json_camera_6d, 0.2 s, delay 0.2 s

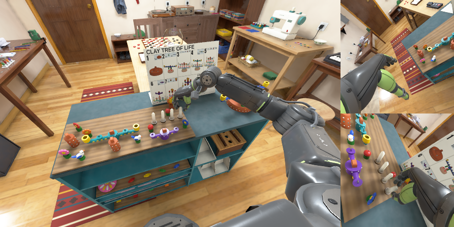R 55 -29 671, 0 70 72, -86 -36 35, 24, tips 15 28 124, 24 68 125, 7 67 125, -10 40 66, -22 39 59. L -486 91 288, -1 70 72, 30 68 -67, 96, tips 15 12 123, 21 -106 124, 4 -106 125, -13 -107 122, -28 -104 102. Base. Camera 534, 0 -71 -71
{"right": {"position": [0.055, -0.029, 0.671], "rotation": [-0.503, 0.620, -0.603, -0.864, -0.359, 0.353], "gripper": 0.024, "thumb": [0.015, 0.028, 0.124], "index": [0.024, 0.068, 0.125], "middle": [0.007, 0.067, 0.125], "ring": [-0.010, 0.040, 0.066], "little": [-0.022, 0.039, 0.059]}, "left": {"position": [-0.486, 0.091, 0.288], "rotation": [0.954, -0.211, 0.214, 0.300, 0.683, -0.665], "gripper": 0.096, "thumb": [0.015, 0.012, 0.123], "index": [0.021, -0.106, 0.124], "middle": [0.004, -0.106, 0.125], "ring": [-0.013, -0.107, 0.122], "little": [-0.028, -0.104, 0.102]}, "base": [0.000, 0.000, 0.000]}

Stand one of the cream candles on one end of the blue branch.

{"right": {"position": [0.054, -0.008, 0.692], "rotation": [-0.495, 0.622, -0.606, -0.869, -0.353, 0.348], "gripper": 0.026, "thumb": [0.015, 0.026, 0.124], "index": [0.023, 0.067, 0.125], "middle": [0.006, 0.067, 0.126], "ring": [-0.010, 0.040, 0.066], "little": [-0.021, 0.039, 0.060]}, "left": {"position": [-0.486, 0.092, 0.288], "rotation": [0.954, -0.211, 0.214, 0.300, 0.683, -0.666], "gripper": 0.096, "thumb": [0.015, 0.012, 0.123], "index": [0.021, -0.106, 0.124], "middle": [0.004, -0.106, 0.125], "ring": [-0.013, -0.107, 0.122], "little": [-0.028, -0.104, 0.102]}, "base": [0.000, 0.000, 0.000]}
